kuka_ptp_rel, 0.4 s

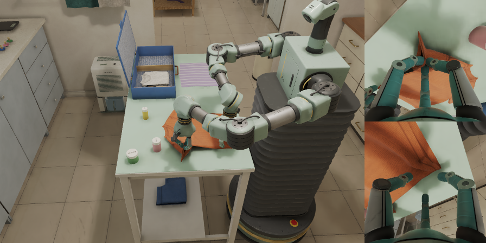R joints 88 -6 -100 97 -122 96 138, 372 128 894, 0 0 -100, -44 90 0, 59, tips 0 -38 147, 33 19 147, -33 19 147. L joints 84 27 -93 82 -126 100 21, 568 153 889, 0 0 -100, 100 -5 0, 2, tips 0 10 144, 10 -3 144, -5 -4 142. Torso joints 376. Base. Camera 601 1083 1855, -2 -75 -66, -100 3 -1

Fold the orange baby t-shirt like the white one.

R: PTP_REL {A1 0.03, A2 0.23, A3 0.05, A4 0.52, A5 -0.13, A6 -0.01, A7 0.30}
L: PTP_REL {A1 0.88, A2 -0.95, A3 0.05, A4 -0.08, A5 0.20, A6 0.86, A7 0.42}
L: GRIP(16.3)
L: SET_thumb({thumb_x 0.0, thumb_y -0.9, thumb_z -0.5})
